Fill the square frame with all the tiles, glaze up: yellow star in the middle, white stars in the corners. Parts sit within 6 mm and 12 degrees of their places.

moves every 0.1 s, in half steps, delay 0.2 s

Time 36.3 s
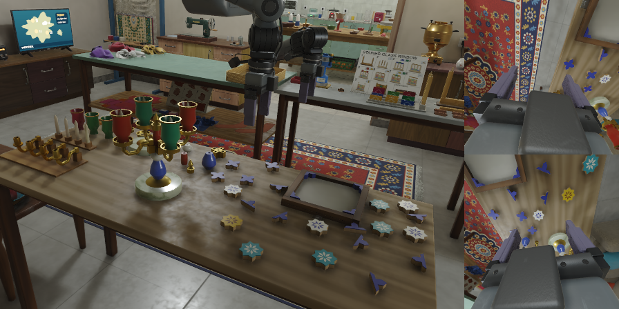C525 R523585485500600500455500411094e455488485 L576593574500600500455500411094e543569652

hold
L504502506
R500498500 L509502516500498498500
R502494500500500498500 L517506533500494498500
R502492498500502498500 L530510551498490498500
R502490496498502498500 L541514568498486496500
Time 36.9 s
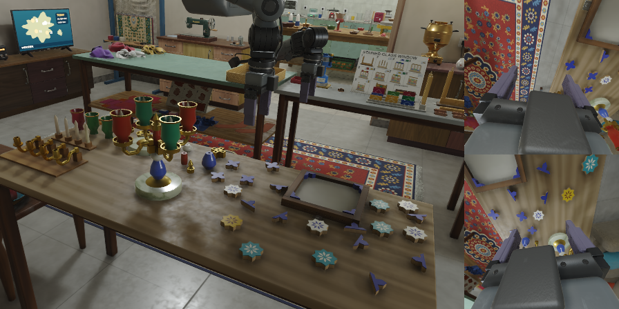C525 R523584485501600500455500411094e455488485 L578593577501600500457500410094e543569655

R504486496498502496500 L548514582498484494500
R504484496498504496500 L552516590498484494500
R506480494498504496500 L554516592498484494500
R508478494498504494500 L552516592500484492500
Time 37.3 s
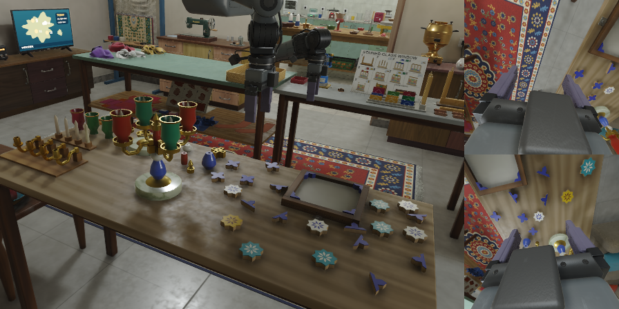C525 R523581484503600499453500412094e453488485 L588597595505600498467499405094e541572669

R506476494496504494500 L548514592500484492500
R506474492496504494500 L544514594500484494500
R508472490496504494500 L542514596500482494500
R508470490498504494500 L538512598500482492500
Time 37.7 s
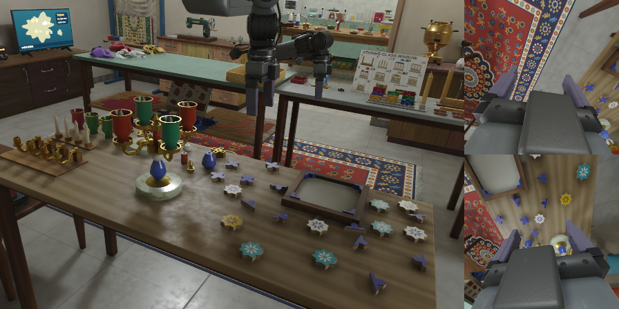C525 R525576483508600496450500413094e450488486 L599600615510599498479500402094e537573682

R508470492498506492500 L534510601500484492500
R508470492496506492500 L530510601500484494500
R510468490496504492500 L528510601500484494500
R510468490496506492500 L526508601500484492500
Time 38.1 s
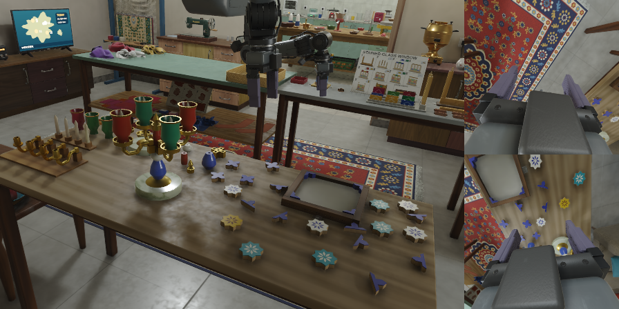C525 R527569481513599493447501415094e447488487 L607602638515599498492500400094e529572691

R508470492496506494500 L523506603502482492500
R508470492496504494500 L521506603502482494500
R508470490496504492500 L521506603502484494500
R508470490498506492500 L515506603502484494500
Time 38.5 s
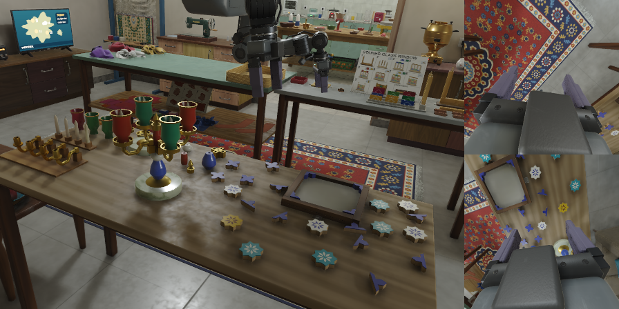C525 R528562479518598489444501417094e444488488 L612604661520598501505500400094e520571692

R506474492498506494500 L513504604502484492500
R506476494496504494500 L513504606502482492500
R506478494 L513504606502482494500
R506480494498502496500 L508502600502484494500
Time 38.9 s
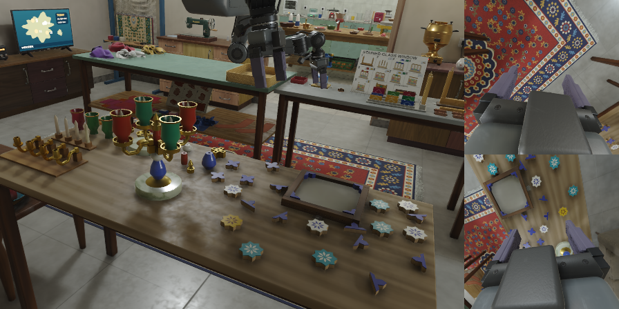C525 R530556477522596486441502419094e442488489 L615605684525597504518500402094e514571685

R506482494498504494500 L506502592502486494500
R502486496 L505502580502488496500
R504488498498502498500 L505500564502488496500
R506490498 L506500544
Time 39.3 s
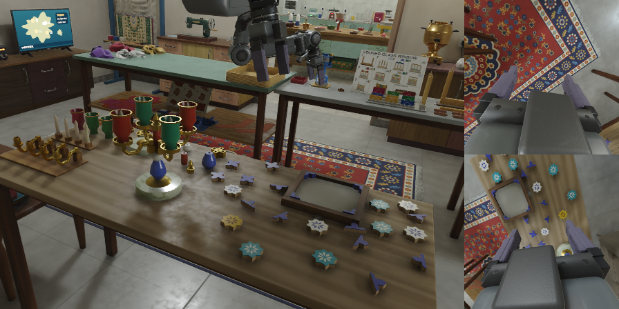C525 R531552476525596484439503421094e442488489 L616605705528596508528499404094e517572675

R502494498500500498500 L501502526502496498500
L501500512
L500500504
R500500500
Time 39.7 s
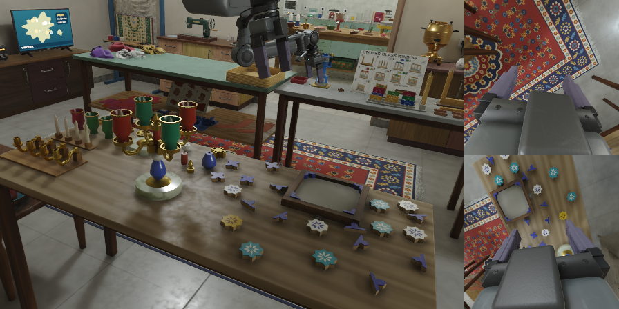C525 R531551475526595483439503421094e441488489 L617605712529595510532500405094e520572673

hold
hold
B500500499
B500500495
B500501489
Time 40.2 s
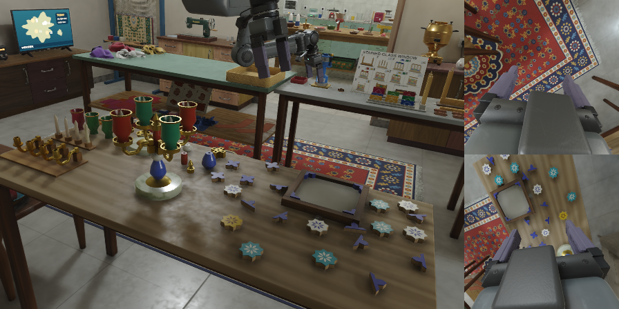C525 R531551475526595483439503421094e441488489 L617605712529595510532500405094e520572673

B501501483
B501501478
B501502473
B501502467
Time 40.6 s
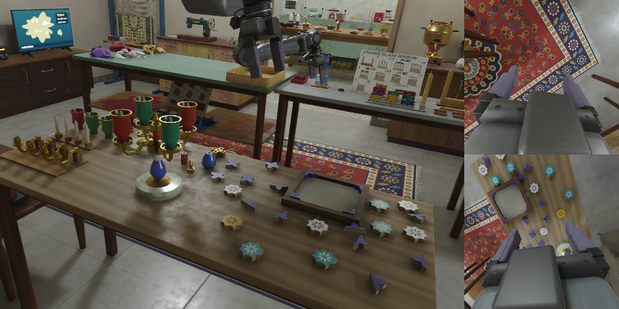C525 R524551474525595482435503424094e435488492 L622605706530595508528500404094e522572672

L500500502 B502503462
B502503458
B502503454
B502503449
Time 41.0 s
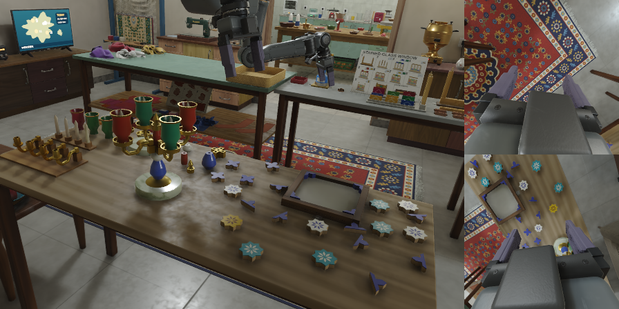C525 R508551472523595479427503432094e421488500 L631605692531595505517500401094e528572669

B503503444
B503504440
B503504437
B503504433
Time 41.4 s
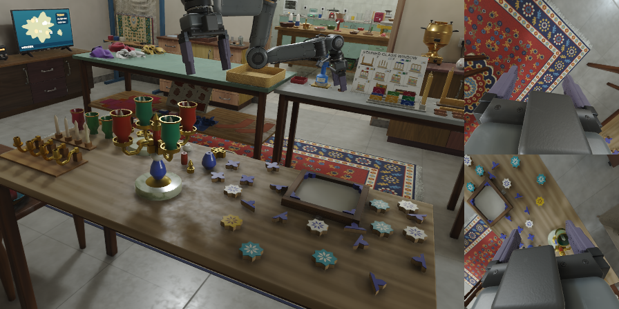C525 R483551472519595476416503445094e402488515 L642605668531595500500500400094e537572663

B503504430
B503505427
B503505425
B503505422
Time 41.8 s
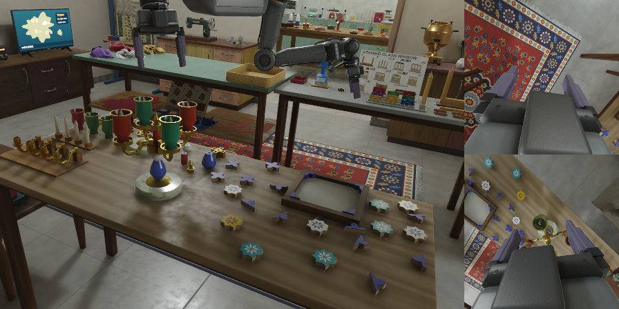C525 R452551479514595472407503465094e383488538 L649606636530595493478500402094e546572654

B504505420
B504505419
L500500500 B504505418
B504505416
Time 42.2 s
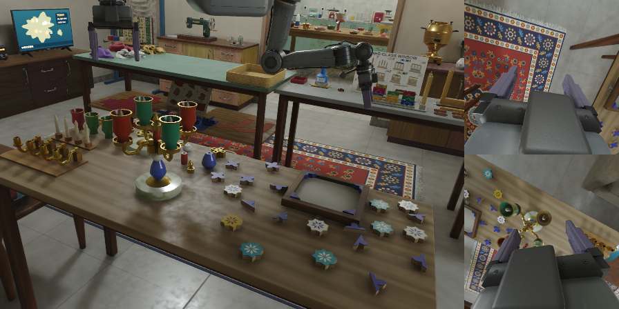C525 R420551495507595470401503488094e367488569 L649605599528595486455500411094e553572642

B504505416
B504505416
B504505417
B503505417
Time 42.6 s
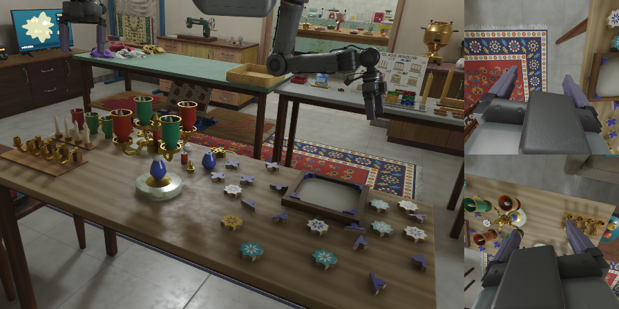C525 R391551520498595469401503514094e359488605 L640606561523595479433500425094e558572627

B503505417
B504505419
B504505421
B504505423
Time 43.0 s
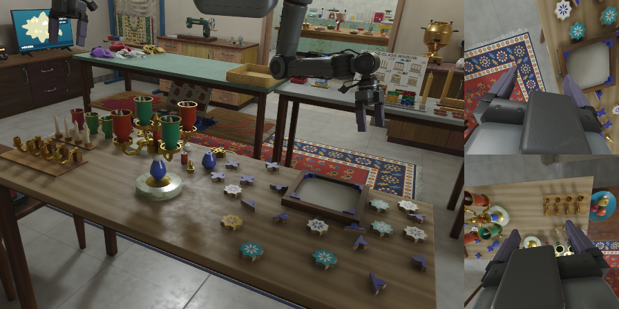C525 R370551551491595470408503539094e360488641 L621606527517595474417500445094e558572612

B503505424
B503504427
B503504430
B503504434
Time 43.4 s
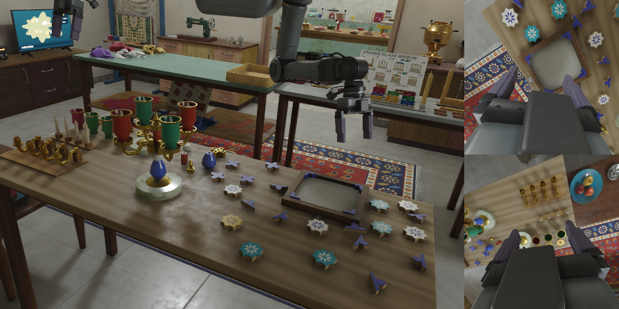C525 R358551583484595473420503560094e370488673 L596606501510595471406500466094e555572598

B503504437
B503504441
B502504445
B502503449
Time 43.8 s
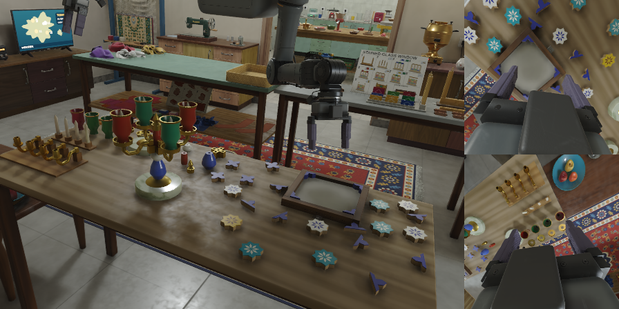C525 R353551611479595477433503574094e383488697 L571606484505595469401500485094e550572587

B502503454
B502502458
B502502463
B501502468
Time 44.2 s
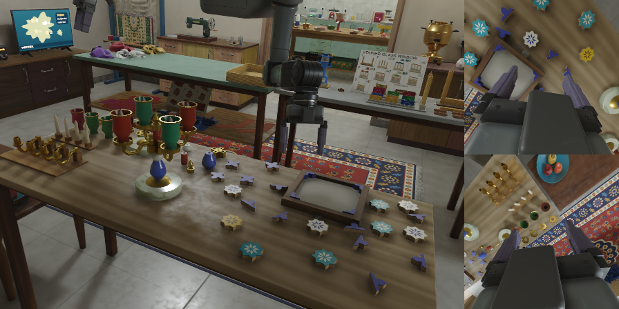C525 R354551633476595480445503583094e396488713 L551606475500595469400500500094e545572580

B501502473
B501502478
B501501484
B500500490
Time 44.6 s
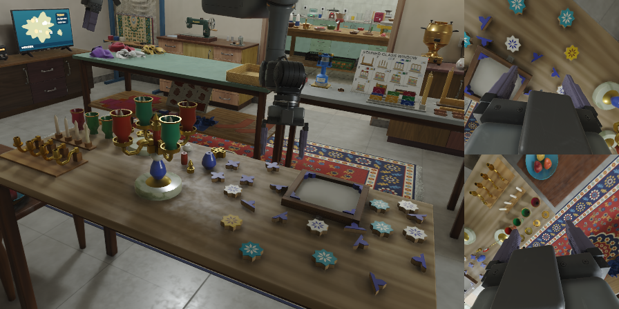C525 R356551645474595483452503588094e405488722 L538606471497595469400500508094e542572576

B500500495
hold
hold
hold
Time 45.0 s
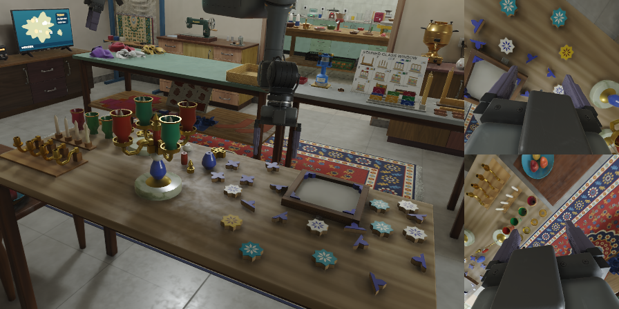C525 R357551648474595483454503589094e407488724 L535606471497595469401500510094e541572576

hold
hold
R500508500e500508500 L500508500e500508500
R500522500e500522500 L500522500e500522500
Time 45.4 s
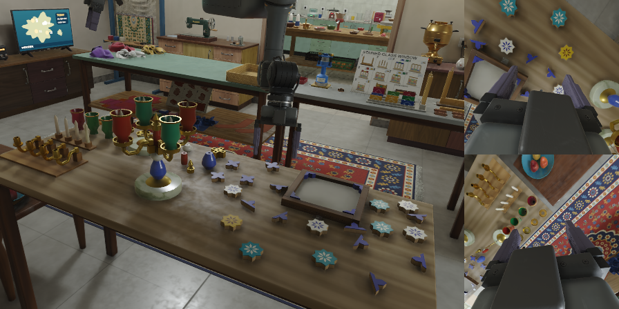C525 R357551648474595483454503589094e407488724 L536606471497595469401500510094e541572576

R500536500e500536500 L500536500e500536500
R500546500e500542500 L500546500e498542500
R500550500e500544500 L500550500e496542502
R500548500e500542500 L500548500e496540502
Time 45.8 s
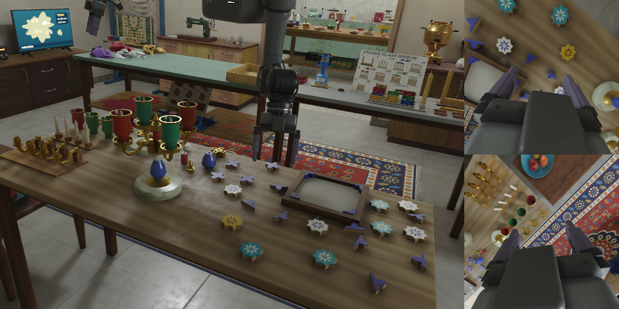C525 R357558648474595483454503589094e407495724 L535613471497595469401500510094e541579576

R500542500e500540500 L502542500e500540500
R500540500e500540500 L500538500e502540500
R500538500e500540500 L500538500e502540500
R500540500e500540500 L500540500e500540500
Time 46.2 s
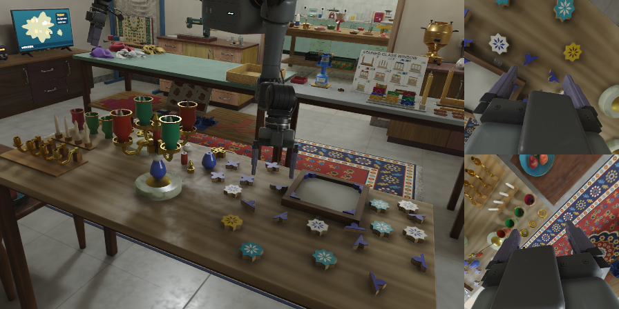C525 R357568648474595483454503589094e407504724 L535623471496595469401500510094e540588576

R500540500e500540500 L500540500e500540500
R500538500e500540500 L500538500e500540500
R500538500e500540500 L500538500e500540500
R500534500e500540500 L500534500e502540498
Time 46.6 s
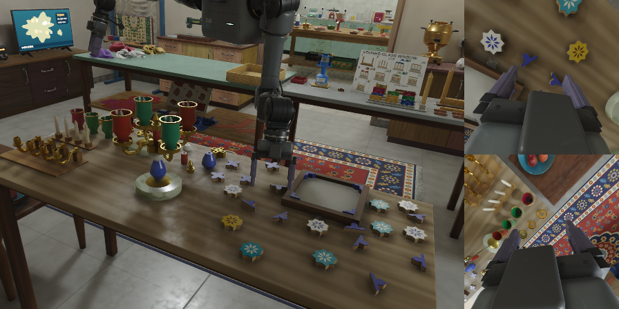C525 R356577648474595483454503589094e407513724 L535632471497595469401500510094e540597576

R500524500e500536500 L500524500e506538496
hold
hold
hold
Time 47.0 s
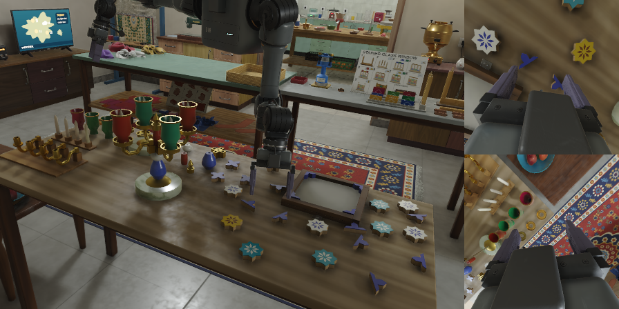C525 R357583648474595483454503589094e407520724 L536637471497595469401500510094e541605576

hold
hold
L508502492500500500460
L517504479500500500460
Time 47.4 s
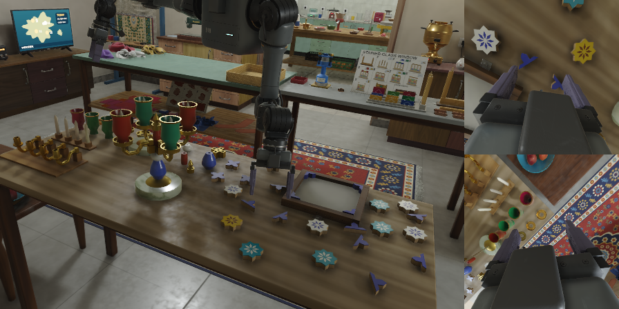C525 R357582648474595483454503589094e407520724 L535637471497595469401500510094e541604576

L532504459500500500460
L547504440500500500460
L565508423500500500469
L578510409
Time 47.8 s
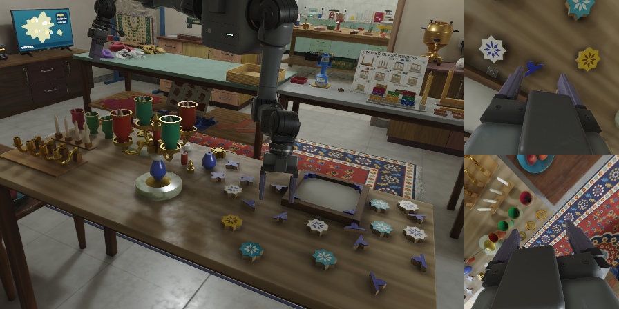C525 R356582648474595483454503589094e407520724 L542638462496595469401499511058e536605567

L584508402
L586508398
L586510398500502498500
L586510400
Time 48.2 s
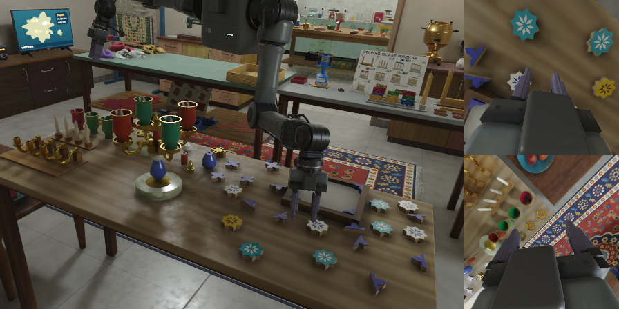C525 R356582648474595483454503589094e407520724 L560641441496595470401499511042e535602543

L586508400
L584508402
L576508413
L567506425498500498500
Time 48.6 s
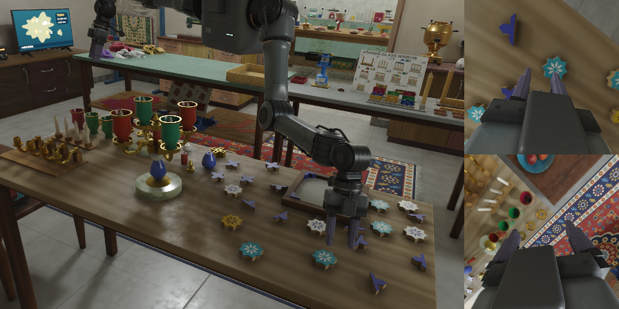C525 R357582648474595483454503589094e407520724 L578643419496595470401499512042e545592519

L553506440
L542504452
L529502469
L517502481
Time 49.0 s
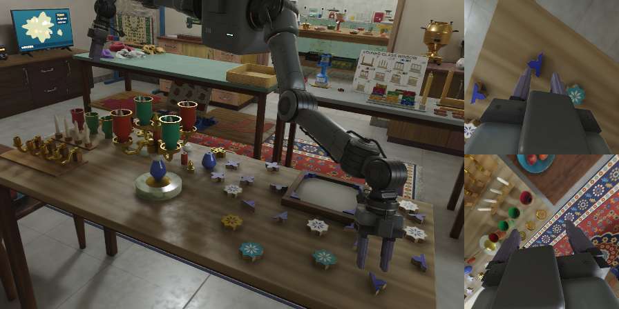C525 R357582648474595483454503589094e407520724 L590644405496595470401500512042e557578504

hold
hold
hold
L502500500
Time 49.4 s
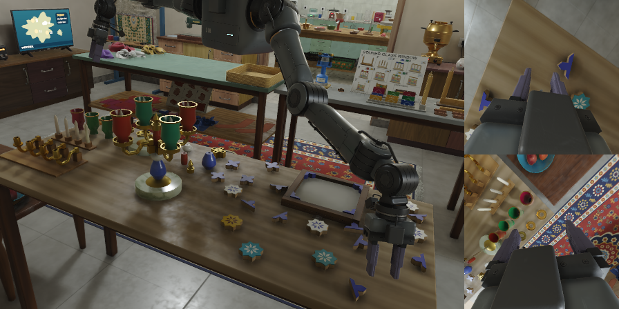C525 R356582648474595483454503589094e407520724 L592645403496595469401500512042e559574501

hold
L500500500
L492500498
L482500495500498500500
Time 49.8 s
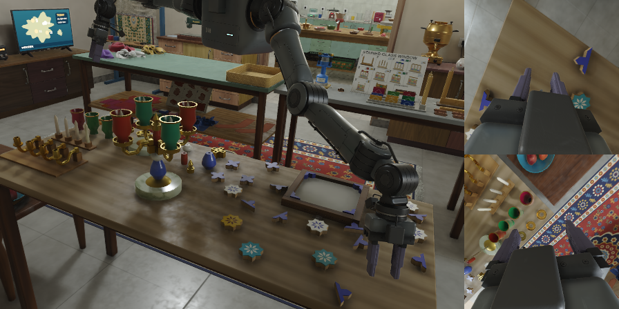C525 R357583648474595483454503589094e407520724 L592645403496595469401500512042e559574501

L468500489500496500500
L455500484500494500500
L453500484500494500500
L461500488500494500500
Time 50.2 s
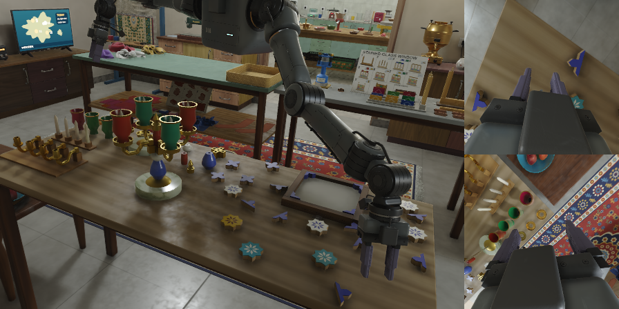C525 R357583648474595483454503589094e407520724 L586644400497595469400500509042e556574500

L474500491
L484500495
hold
L498500498
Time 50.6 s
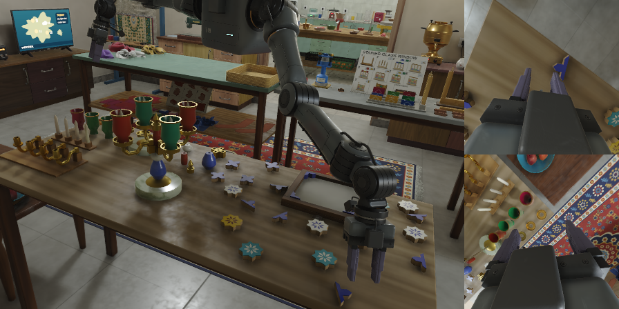C525 R356582648474595483454503589094e407520724 L579645398498595469400500506042e553574500

hold
hold
L490500496
L480500491
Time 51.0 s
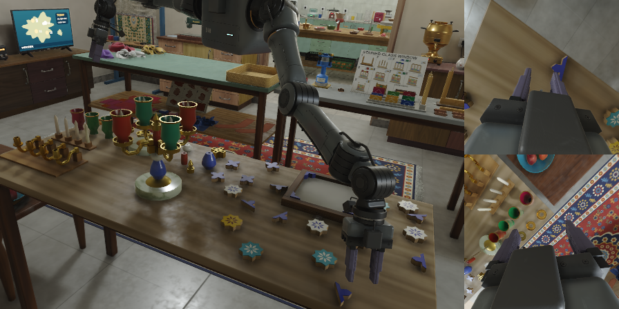C525 R357583648474595483454503589094e407520724 L579645398498595469400500507042e553574499

L467502485500498500500
L461500482
L467500485
L480500491
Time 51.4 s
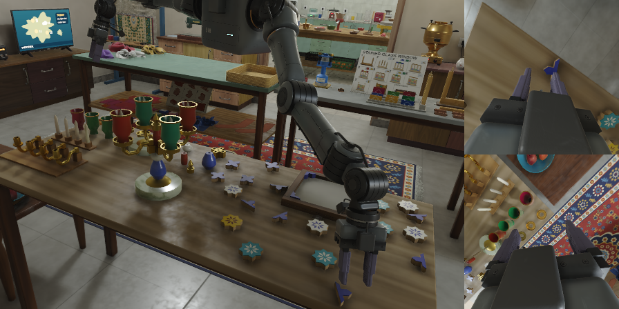C525 R356583648474595483454503589094e407520724 L572645395498595469400500506042e550571497

hold
hold
L500500500
hold
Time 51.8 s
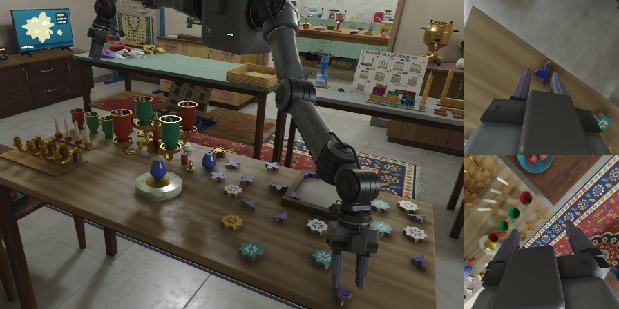C525 R357583648474595483454503589094e407520724 L570645394499595469400500506042e549570496

L500502500
L500514500
L502526502
L502526502
L502520500500498500484
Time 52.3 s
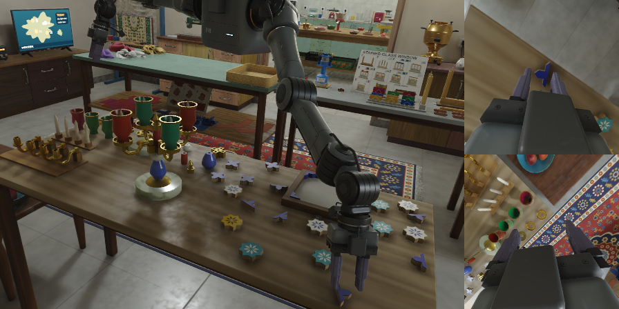C525 R357583648474595483454503589094e407520724 L570648394499595469400500506042e550569495

hold
L500502500
hold
hold
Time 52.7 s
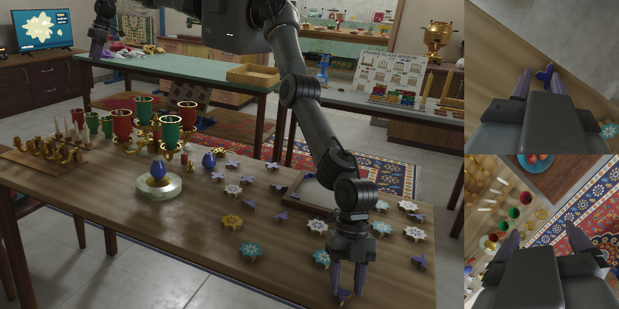C525 R356583648474595483454503589094e407520724 L570650394499595469400500505032e551566494

hold
L500500500
L500492500500500500496
L500480502
L502460508
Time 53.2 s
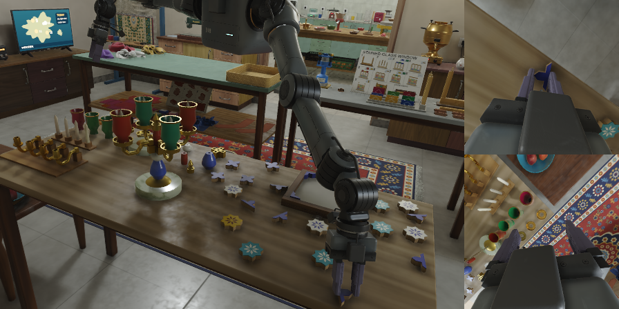C525 R357583648474595483454503589094e407520724 L570650394499595469400500505029e551567494

L503448520500494500500
L508458550500480500500e466568556
L514478581500468500500
L517492605502458500500
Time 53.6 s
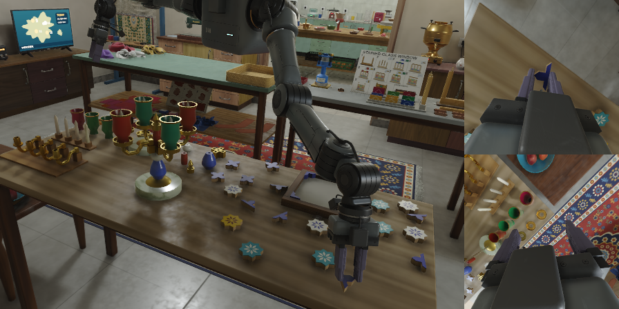C525 R357583648474595483454503589094e407520724 L571640399501595469400500498029e546579503

L521498615502448500500
L523500619500446500500
L523502621500446500500
L523504623502444500500
